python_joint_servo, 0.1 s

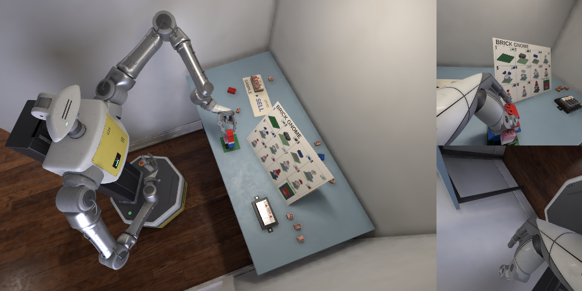R joints 6 36 -74 108 -76 33 -125, 141 91 719, -55 76 34, 21 52 -83, 26, tips 14 21 134, 16 81 135, 7 47 80, -11 44 71. L joints 98 76 -108 119 -150 28 -36, 628 185 917, 23 -68 -69, -94 -33 1, 14, tips 15 -30 134, 17 -72 135, 7 -49 68, -11 -47 60. Torso joints 621. Base. Camera 670 -359 1959, -8 40 -91, 100 9 -5
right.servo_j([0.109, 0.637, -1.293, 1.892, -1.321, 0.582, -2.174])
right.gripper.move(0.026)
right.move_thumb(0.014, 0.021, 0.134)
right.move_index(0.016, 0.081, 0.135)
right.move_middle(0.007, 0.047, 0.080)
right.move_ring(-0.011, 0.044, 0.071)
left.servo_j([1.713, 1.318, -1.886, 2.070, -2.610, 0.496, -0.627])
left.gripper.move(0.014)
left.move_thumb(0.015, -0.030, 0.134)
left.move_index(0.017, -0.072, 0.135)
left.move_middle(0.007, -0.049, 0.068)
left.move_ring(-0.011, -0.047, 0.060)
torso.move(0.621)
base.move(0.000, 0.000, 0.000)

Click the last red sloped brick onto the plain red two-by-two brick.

right.servo_j([0.110, 0.636, -1.293, 1.892, -1.321, 0.582, -2.173])
right.move_middle(0.006, 0.047, 0.080)
left.servo_j([1.709, 1.317, -1.885, 2.069, -2.614, 0.497, -0.626])
left.gripper.move(0.000)
left.move_thumb(0.018, -0.061, 0.122)
left.move_index(0.022, -0.041, 0.122)
left.move_ring(-0.011, -0.046, 0.061)
